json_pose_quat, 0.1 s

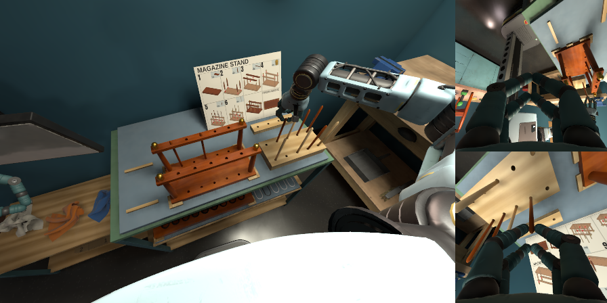R 516 -374 1003, 25 -13 -96, 43 90 -1, 7, tips 19 -11 132, 19 13 132, -19 7 131, -19 -8 131. L 347 382 1104, -30 -53 -79, 87 -50 0, 0, tips 19 8 130, 19 -5 130, -19 -7 130, -19 6 130. Base. Head -16 57. Camera 121 -19 1472, 53 -15 -84, -28 -96 0
{"right": {"position": [0.516, -0.374, 1.003], "rotation": [0.137, 0.220, 0.965, -0.035], "gripper": 0.007, "thumb": [0.019, -0.011, 0.132], "index": [0.019, 0.013, 0.132], "middle": [-0.019, 0.007, 0.131], "ring": [-0.019, -0.008, 0.131]}, "left": {"position": [0.347, 0.382, 1.104], "rotation": [0.162, 0.819, 0.474, -0.279], "gripper": 0.000, "thumb": [0.019, 0.008, 0.130], "index": [0.019, -0.005, 0.130], "middle": [-0.019, -0.007, 0.130], "ring": [-0.019, 0.006, 0.130]}, "base": [0.000, 0.000, 0.000], "head": [-0.284, 0.989]}

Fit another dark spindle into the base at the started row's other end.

{"right": {"gripper": 0.000, "thumb": [0.019, -0.005, 0.129], "index": [0.019, 0.004, 0.129], "middle": [-0.019, 0.001, 0.128], "ring": [-0.019, -0.003, 0.129]}, "left": {"thumb": [0.019, 0.006, 0.129], "index": [0.019, -0.001, 0.129], "middle": [-0.019, -0.004, 0.129], "ring": [-0.019, 0.003, 0.129]}}
